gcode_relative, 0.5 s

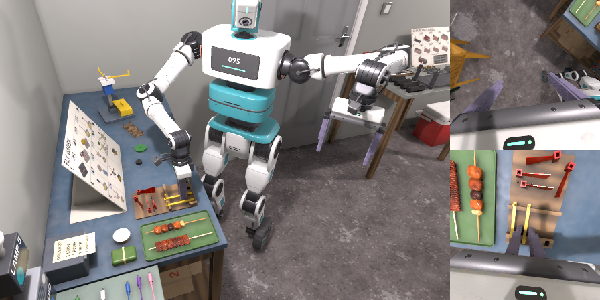R 496 -26 27, 0 1 -100, -69 -72 -1, 20. L 351 472 325, 0 0 -100, 0 -100 0, 128. Base. Camera 1170 453 871, -72 -33 -60, -45 89 5

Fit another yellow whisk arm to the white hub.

T1 G91 G1 X0.0 Y0.4 Z-0.2 A0.0 B0.0 C0.0 S0.0
